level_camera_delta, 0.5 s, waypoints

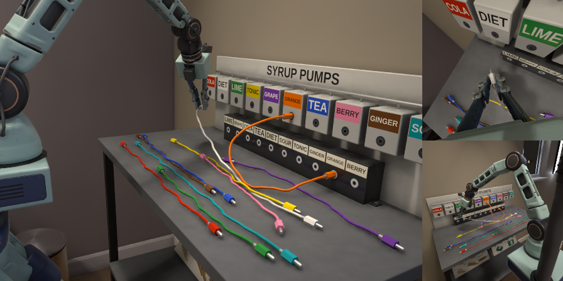R -29 212 1240, 16 87 47, 94 2 -34, 15. Base. Camera 1221, 1 27 96, 100 -2 0

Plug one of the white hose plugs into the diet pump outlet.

R501441520499542499485 B500500500
